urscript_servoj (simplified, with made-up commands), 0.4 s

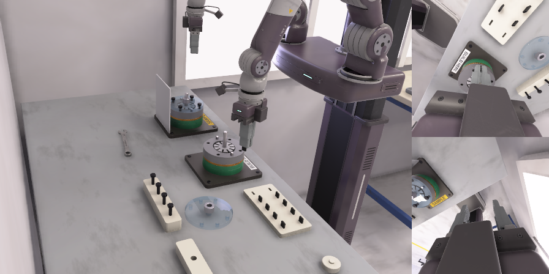R joints 33 16 19 111 0 33 -14, 348 -379 1053, 0 0 -100, -33 -94 0, 56. L joints 2 26 32 96 -1 25 115, 432 204 967, 0 1 -100, 90 44 1, 3. Torso joints 801. Base. Camera 979 1084 1527, -38 -79 -47, -91 41 6
right: servoj([0.5826, 0.2867, 0.3395, 1.9362, -0.0033, 0.5767, -0.2403])
right: rq_move(103)
left: servoj([0.0380, 0.4579, 0.5594, 1.6835, -0.0245, 0.4363, 2.0064])
left: rq_move(248)
set_torso([0.801])
set_base([0.000, 0.000, 0.0000])

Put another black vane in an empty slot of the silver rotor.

right: servoj([0.5836, 0.2858, 0.3397, 1.9372, -0.0014, 0.5764, -0.2429])
left: servoj([-0.0664, 0.5176, 0.5418, 1.6181, -0.0003, 0.4598, 2.2599])
left: rq_move(255)
set_base([0.000, 0.000, -0.0001])
